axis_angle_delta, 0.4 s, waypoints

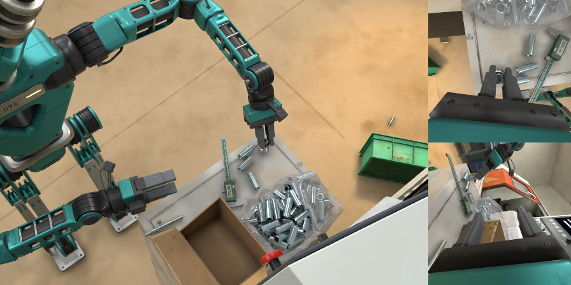R 414 206 147, 30 96 -1, 0 1 100, 66. L 439 511 57, 45 -13 -88, -29 -96 0, 18. Camera 832 -23 1245, -35 31 -88, 61 79 3

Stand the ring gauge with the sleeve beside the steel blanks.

right position: 0.0 0.0 0.0
left position: 0.3 0.0 -0.2; rotation: 0.25 0.97 0.04 3.5; gripper: 0.0
